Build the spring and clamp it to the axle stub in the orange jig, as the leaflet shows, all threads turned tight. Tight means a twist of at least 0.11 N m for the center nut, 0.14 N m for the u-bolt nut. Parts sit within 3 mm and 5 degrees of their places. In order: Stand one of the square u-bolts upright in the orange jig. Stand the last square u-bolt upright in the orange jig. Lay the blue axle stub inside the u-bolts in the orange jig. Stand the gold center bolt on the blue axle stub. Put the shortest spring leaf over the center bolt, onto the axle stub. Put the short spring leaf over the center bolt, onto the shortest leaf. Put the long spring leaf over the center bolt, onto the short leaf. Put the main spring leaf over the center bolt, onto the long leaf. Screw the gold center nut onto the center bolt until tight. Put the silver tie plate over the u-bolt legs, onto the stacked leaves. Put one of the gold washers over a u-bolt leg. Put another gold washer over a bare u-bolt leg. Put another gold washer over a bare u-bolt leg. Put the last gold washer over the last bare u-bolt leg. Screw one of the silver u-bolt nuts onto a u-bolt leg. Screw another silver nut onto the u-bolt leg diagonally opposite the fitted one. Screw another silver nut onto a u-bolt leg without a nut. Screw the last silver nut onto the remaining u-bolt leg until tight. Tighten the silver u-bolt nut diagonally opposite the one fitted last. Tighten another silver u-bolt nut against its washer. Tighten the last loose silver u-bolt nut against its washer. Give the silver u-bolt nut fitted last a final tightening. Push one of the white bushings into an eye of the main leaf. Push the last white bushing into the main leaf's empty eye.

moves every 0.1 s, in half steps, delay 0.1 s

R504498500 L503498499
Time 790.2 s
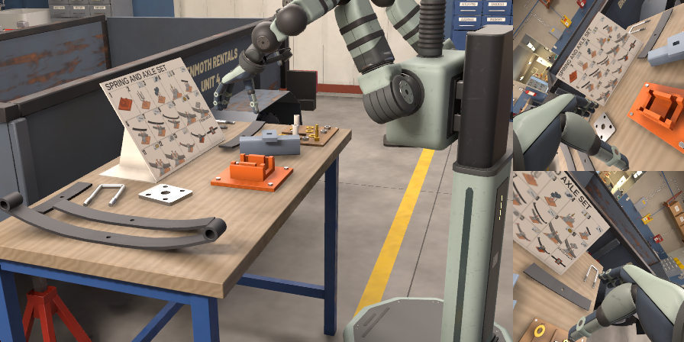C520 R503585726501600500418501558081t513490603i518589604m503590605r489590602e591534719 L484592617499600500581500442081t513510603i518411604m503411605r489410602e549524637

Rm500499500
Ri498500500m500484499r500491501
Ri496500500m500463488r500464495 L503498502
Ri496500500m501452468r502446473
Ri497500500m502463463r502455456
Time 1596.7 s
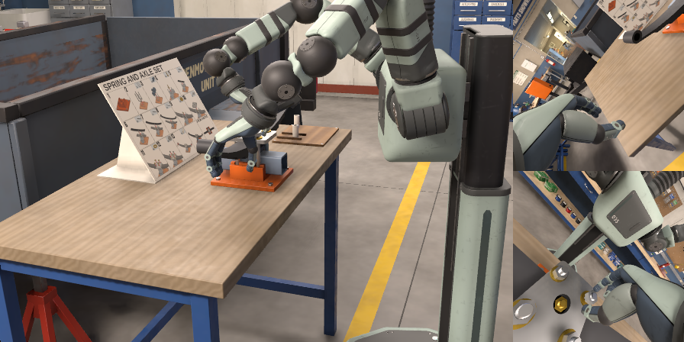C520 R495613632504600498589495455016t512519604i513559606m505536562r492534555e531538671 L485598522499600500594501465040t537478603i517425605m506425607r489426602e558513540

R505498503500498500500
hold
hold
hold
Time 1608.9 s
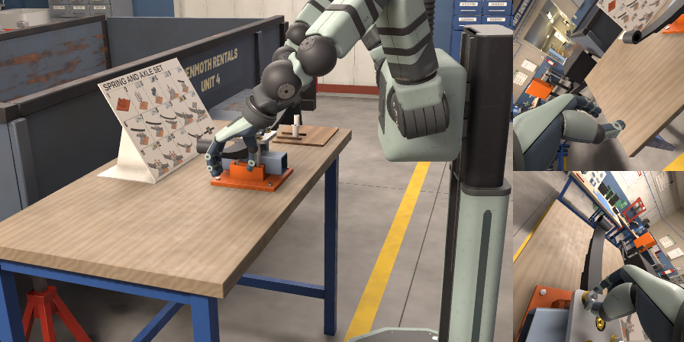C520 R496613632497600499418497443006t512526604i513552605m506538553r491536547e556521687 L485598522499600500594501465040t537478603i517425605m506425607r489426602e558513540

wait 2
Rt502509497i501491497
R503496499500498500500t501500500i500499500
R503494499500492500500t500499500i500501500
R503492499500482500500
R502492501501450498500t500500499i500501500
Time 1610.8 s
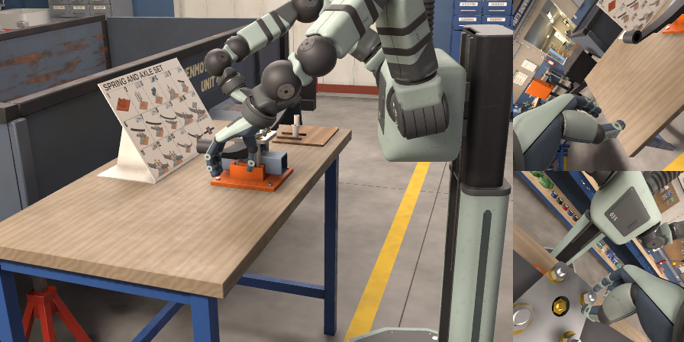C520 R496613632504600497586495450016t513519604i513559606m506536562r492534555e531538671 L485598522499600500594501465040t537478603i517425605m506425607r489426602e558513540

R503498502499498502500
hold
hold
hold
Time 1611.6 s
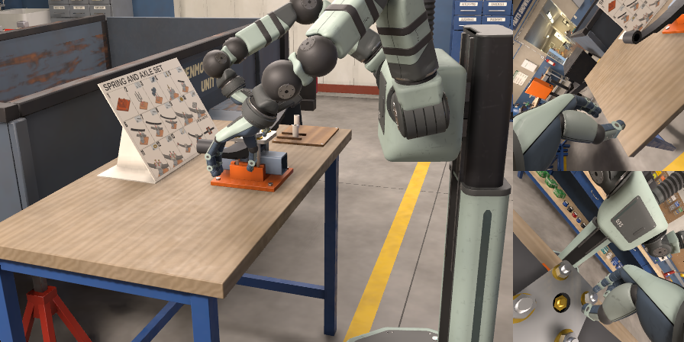C520 R496613632504600498592496461012t513522604i513556606m506536562r492534555e530539669 L485598522499600500594501465040t537478603i517425605m506425607r489426602e558513540

R502500501500500500500t500504500i500498500
R502500501499504502500t500504500
R503500502499510502500t500506498i501491497
R503500502500524500500t501512496i502484495m500500498r500500498
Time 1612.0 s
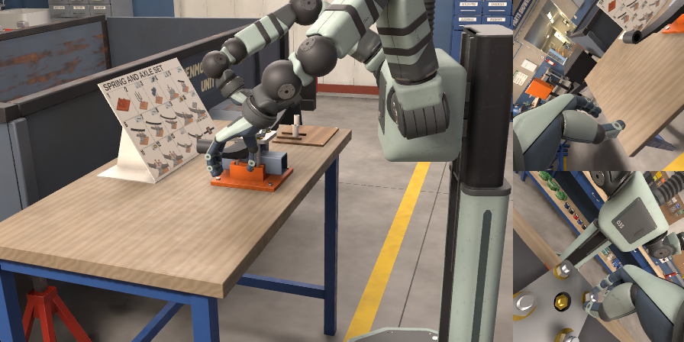C520 R496613632504600499592495461008t513525605i513554606m506536562r492534555e530539669 L485598522499600500594501465040t537478603i517425605m506425607r489426602e558513540

R503498502500558500500t502517494i504479492m500500497
R502498501500592500500i503481493r500500497
R503498502500608500500t502519494m500500497e545482589
R503498502500612500500t504519494m500500497r500500498
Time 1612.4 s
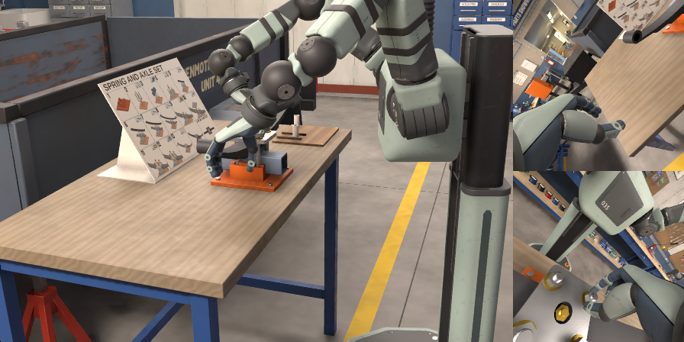C520 R496613632504600498569496428006t511525604i516551606m506537560r492534553e534536678 L485598522499600500594501465040t537478603i517425605m506425607r489426602e558513540

R503498502499612502500r500500498
R502500501499612502500
R503500499500612500500m500500497r500500498
R503500499500612500500
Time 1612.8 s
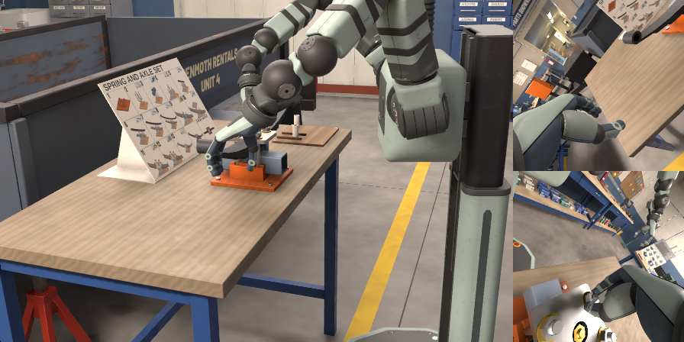C520 R496613632501600497495497400006t511525604i513551605m506537557r492534551e546531694 L485598522499600500594501465040t537478603i517425605m506425607r489426602e558513540

R502500501502612501500t504519493r500500498
R502500501502604501500m500501498
R502500501499566502500
Rt504518494r499501499
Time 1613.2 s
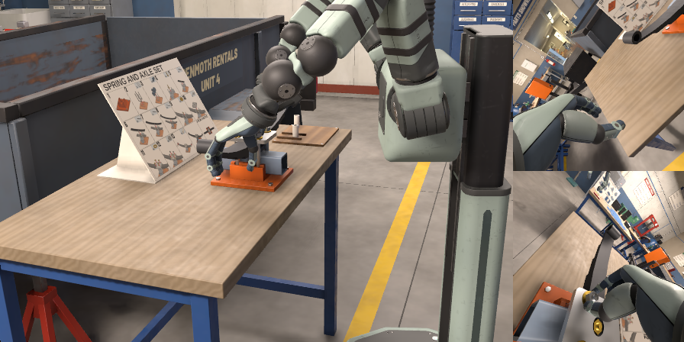C520 R496614632499600498425498434006t512526604i513552606m506537554r492534549e555523690 L485598522499600500594501465040t537478603i517425605m506425607r489426602e558513540

R502500501500504500500
hold
hold
R502498501500498500500t501514496i502486495r500501499
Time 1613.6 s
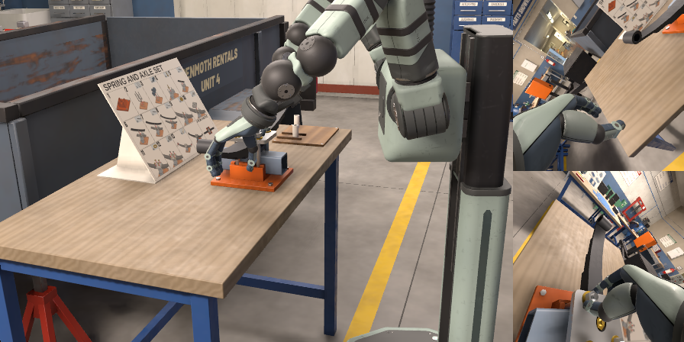C520 R496614632498600498418497443006t514526604i513551606m506538553r491535548e556522688 L485598522499600500594501465040t537478603i517425605m506425607r489426602e558513540

R502496501500496500500t500505499i501495499r500501500
R502496501500494500500t500499500i500501500r500499500
R502494501500484500500r500499501
R503492499500450500500t500499500i500501500
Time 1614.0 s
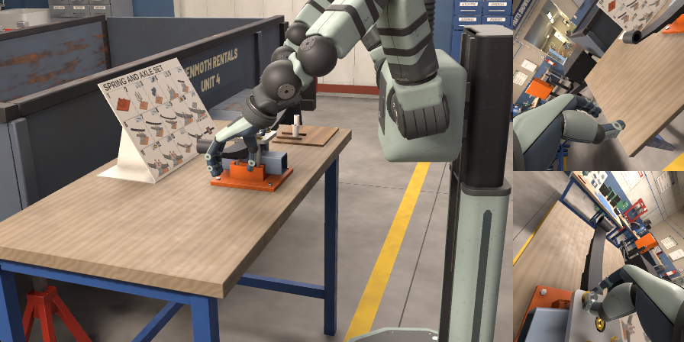C520 R496613632498600498419497441008t514524605i513552606m506538553r491536547e556522688 L485598522499600500594501465040t537478603i517425605m506425607r489426602e558513540

R503490502500414500500
R501494503500394500500t500497500i500503500
R501498503500390500500t500494499i500507499m500499502r500500502
R502500501500392500500t499495500m500498504r500499504
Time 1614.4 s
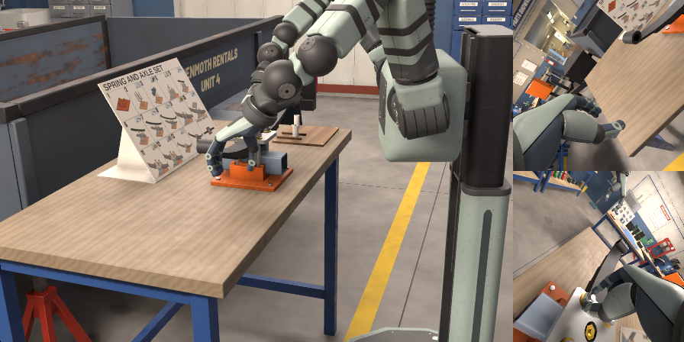C520 R496612632499600497451497413010t514523605i513554606m506538553r491535548e552528695 L485598522499600500594501465040t537478603i517425605m506425607r489426602e558513540

R503498499500392500500t499498500i500504499m500498506r500499505
R503500499500392500500i500501500m499499506r500499505
R504502500500392500500i500499500m499501505
R503506502501392498500
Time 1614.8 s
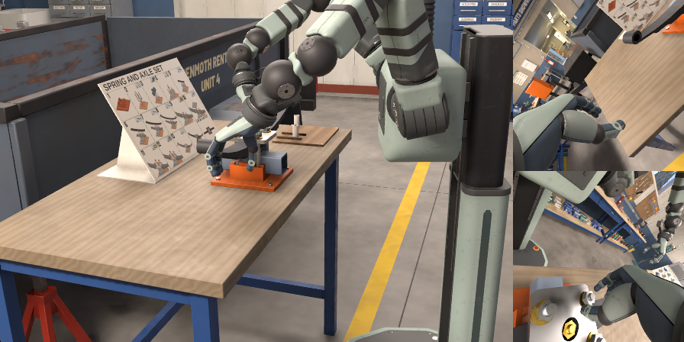C520 R496612632502600497538497408017t513519605i513560605m506535559r491534553e540533687 L485598522499600500594501465040t537478603i517425605m506425607r489426602e558513540

R503506502501398498500m500501502r500500501
R503504502501430498500
R503502502500466500500
R503500502500490500500
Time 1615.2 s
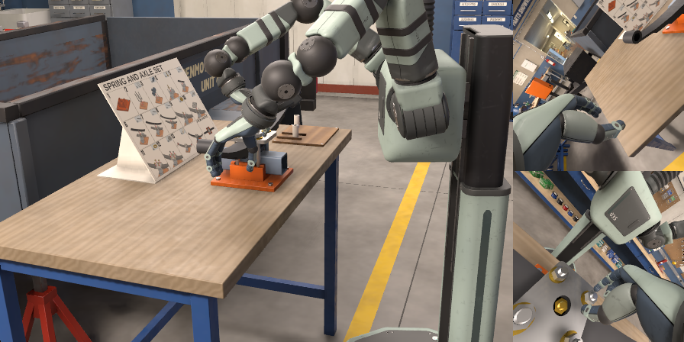C520 R496613632504600498586496449017t513519605i513560605m505536562r491533555e531539671 L485598522499600500594501465040t537478603i517425605m506425607r489426602e558513540

hold
R503498502500500500500
hold
hold
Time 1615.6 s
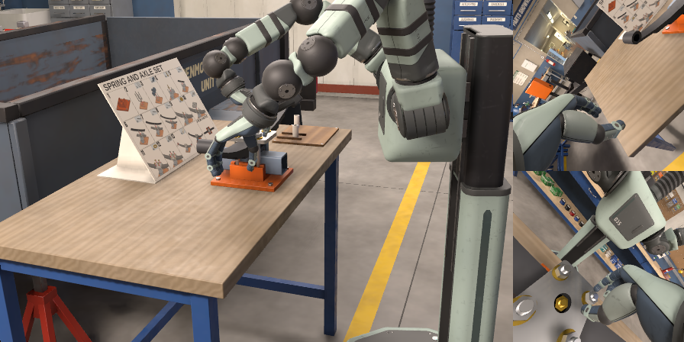C520 R496613632504600499590495457016t513519605i513560605m505536562r491533555e530539670 L485598522499600500594501465040t537478603i517425605m506425607r489426602e558513540

hold
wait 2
R502500504
hold
hold
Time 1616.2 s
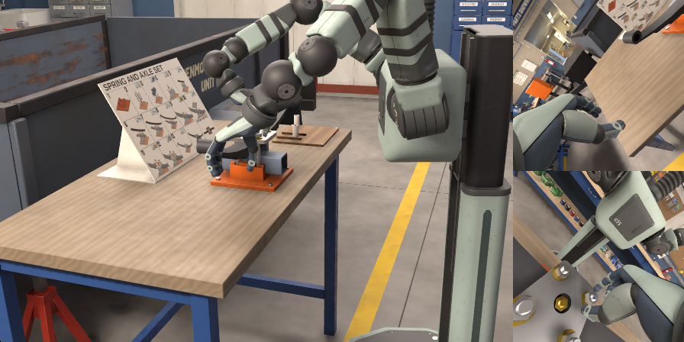C520 R496613632504600499590496457016t513519605i513560605m505536562r491533555e530539670 L485598522499600500594501465040t537478603i517425605m506425607r489426602e558513540

hold
R502500501500494500500t500504500i500497500
R502500501500488500500t500505500i500496500
Rt500505500i500496500
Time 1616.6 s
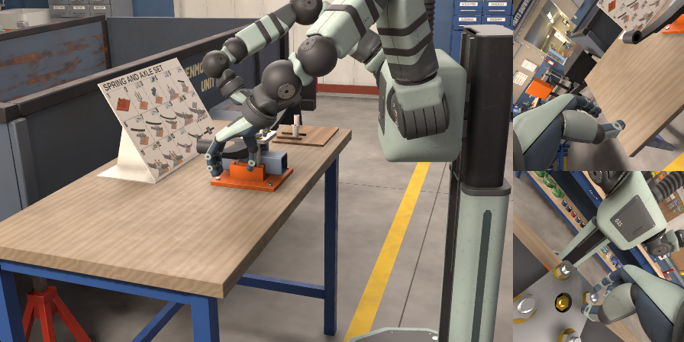C520 R496613632505600499591495460014t513521605i513559605m505536562r491533555e530539670 L485598522499600500594501465040t537478603i517425605m506425607r489426602e558513540

Rt500505500i500496500
R503500502t500504500i500496500
R503500502499504502500t500504500i500496500
R503500502499510502500t500501500i500499500
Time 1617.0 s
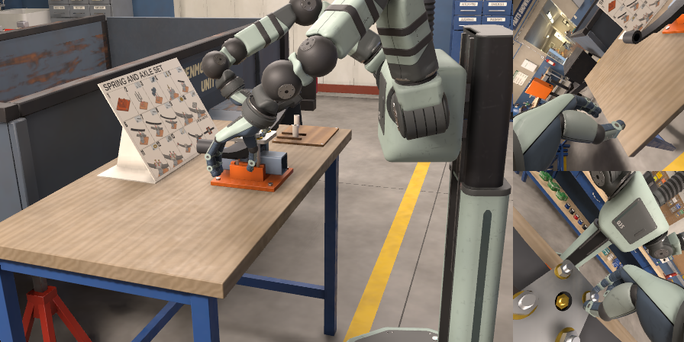C520 R496613632504600499592495462008t513525605i513555605m505537562r491533555e530539669 L485598522499600500594501465040t537478603i517425605m506425607r489426602e558513540

R503500502500524500500t500508498i501493498m500500499r500500499
R503500502498558499500t501514495i502486495m500500497r500500498
R502498501498592499500t502519493i503483494
R503498502500608500500m500500497r501500497e545480589
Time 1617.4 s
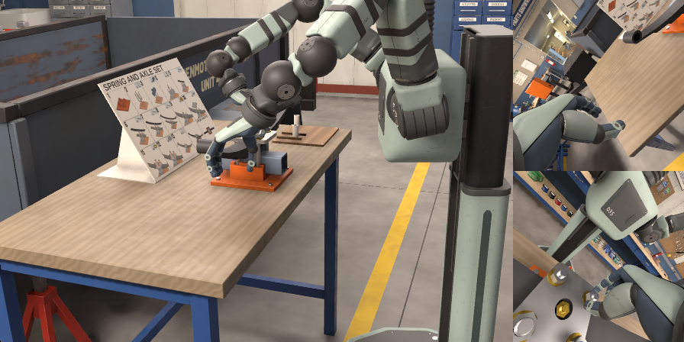C520 R496614632504600497576495435006t512527604i513553605m505537560r491533554e532538674 L485598522499600500594501465040t537478603i517425605m506425607r489426602e558513540

R503498502500612500500i502483494m500500497
R504498500500612500500r500500498
R503498499500610500500t504517494m500500497r500500498
R501498498502610501500
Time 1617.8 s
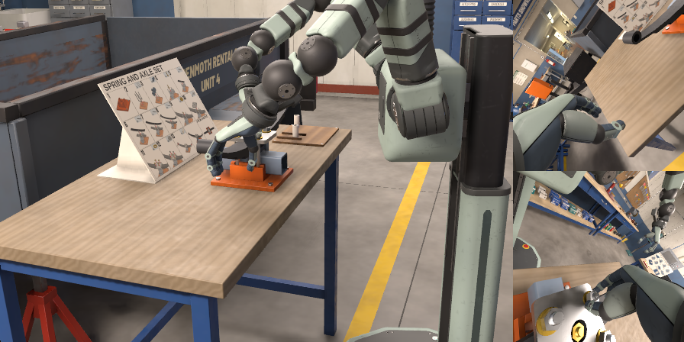C520 R496614632502600497505496400005t511527604i513553605m505537557r492533551e543533691 L485598522499600500594501465040t537478603i517425605m506425607r489426602e558513540

R500498500501612503500m500500498r500500498
R500498500499612502500m500500498r500501498
R500498500499606502500
R500498500499566502500
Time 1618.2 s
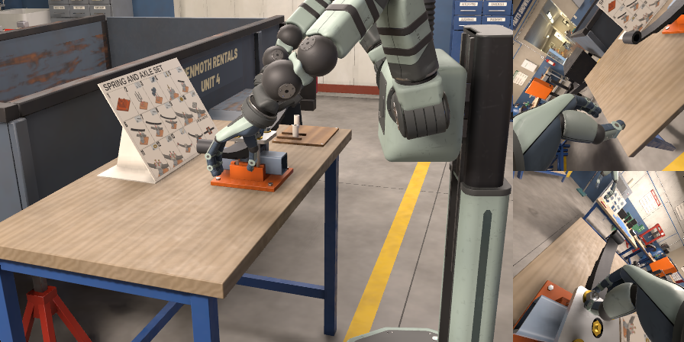C520 R496614632499600498431497428005t513527604i513553605m505537554r492534549e554526694 L485598522499600500594501465040t537478603i517425605m506425607r489426602e558513540

R500498500499524502500m500501499r500501499
R500498500500504500500
hold
hold
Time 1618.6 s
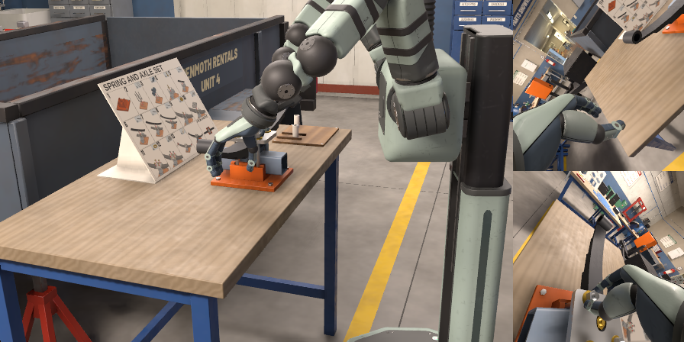C520 R496614632498600498418497443006t513527604i513553605m505538553r492535548e555522688 L485598522499600500594501465040t537478603i517425605m506425607r489426602e558513540

Ri503483494m500500499r500501499
hold
hold
R503496499
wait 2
Rt502514496i502487496
